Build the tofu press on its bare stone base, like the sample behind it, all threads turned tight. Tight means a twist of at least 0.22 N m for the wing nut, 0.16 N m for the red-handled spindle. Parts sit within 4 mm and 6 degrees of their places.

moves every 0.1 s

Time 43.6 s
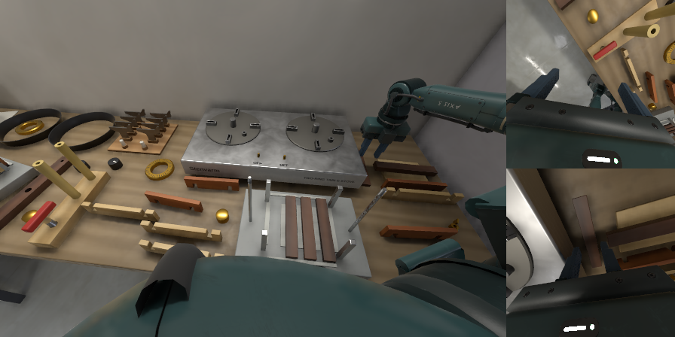C548 R596615370500600500598501481037e617541299 L366574299500600500580501560110e368524224 E482548

hold
hold
hold
R500505500
R500512500
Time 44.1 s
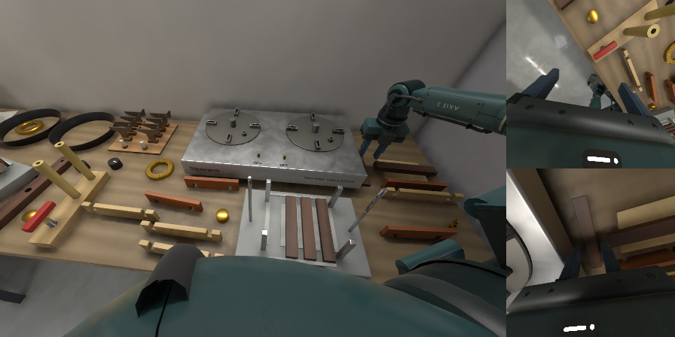C548 R596617370500600500598501481037e617542299 L366574299500600500580501560110e368524224 E482548

R500522499
R500528499
R500524500
R500516500
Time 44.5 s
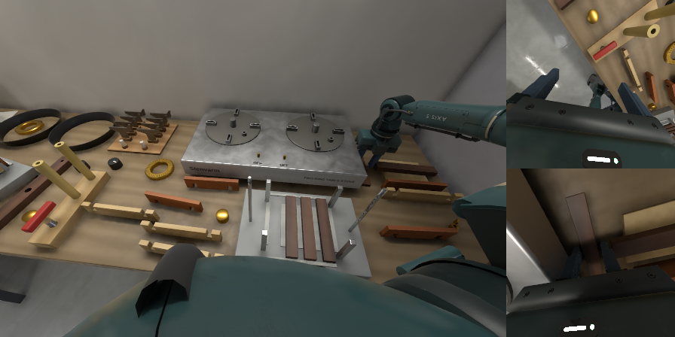C548 R596627370499600500598501481037e615544301 L366574299500600500580501560110e368524224 E482548

R499508500
R500503500
hold
R500500500500500500463
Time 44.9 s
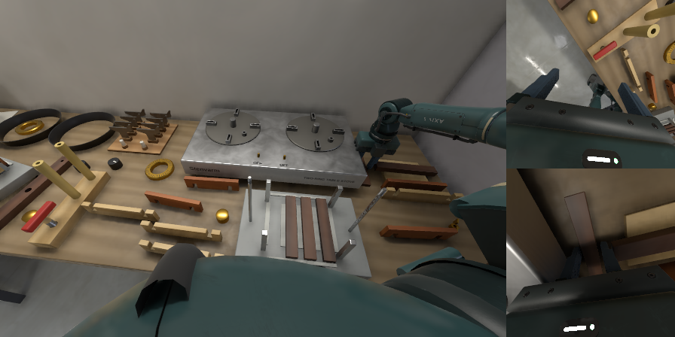C548 R595628370499600500598501481037e615545302 L366574299500600500580501560110e368524224 E482548

hold
hold
hold
hold
hold
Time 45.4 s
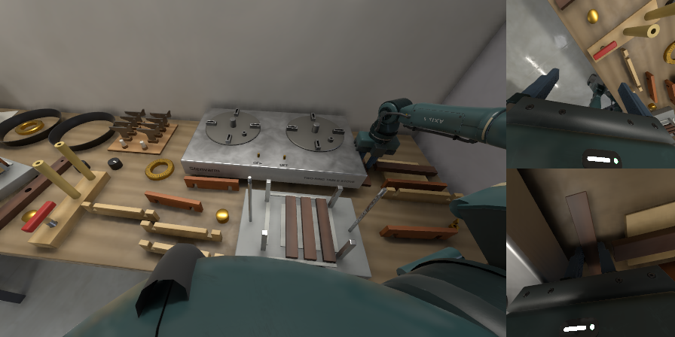C548 R595628369500600500598501481027e615545302 L366574299500600500580501560110e368524224 E482548

R500493500
R500485500
R500473500
R500462500
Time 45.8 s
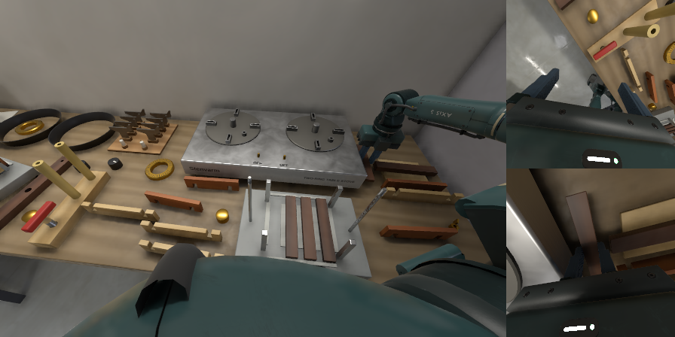C548 R595620369500600501598501481027e616543300 L366574299500600500580501560110e368524224 E482548

R499452499
R495447497
R486451490499499500500
R475459482
